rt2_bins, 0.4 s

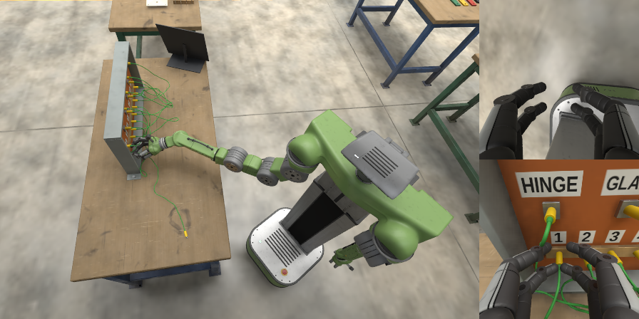R 544 -818 946, 83 -47 -31, -49 -87 0, 22, tips 18 -19 147, 18 19 146, -18 9 144, -18 -9 144. L -147 274 412, -27 11 -96, 96 1 -27, 40, tips 18 28 147, 18 -28 147, -18 -28 147, -18 28 147. Base. Camera 621 -3 2112, -36 -34 -87, -78 62 8

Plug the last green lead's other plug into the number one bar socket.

0 124 130 128 128 128 128 187 128 123 128 128 134 128 128 152 135 128 105 135 128 128 128 128 128 128 173 128 128 128 128 128 128 128 128 128 128 128 128 128 128 128
